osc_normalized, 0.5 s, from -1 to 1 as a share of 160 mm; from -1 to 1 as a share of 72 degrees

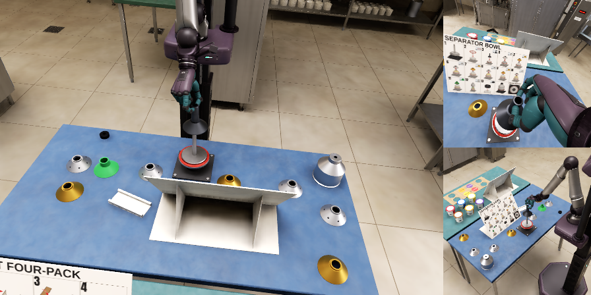R 483 86 284, 13 35 -93, 94 -34 0, 11, tips 17 28 107, 18 63 109, 7 45 63, -10 43 56, -22 41 51. Base. Camera 1306 211 893, -73 -2 -68, -9 99 7

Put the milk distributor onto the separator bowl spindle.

[0.013, -0.007, -0.315, -0.001, -0.011, 0.000, 1.00, 0.000, 0.000, 0.000, 0.000, 0.000, 0.000, 0.000, 0.000, 0.000, 0.000, 0.000, 0.000, 0.000, 0.000, 0.000, 0.000, 0.000, 0.000]
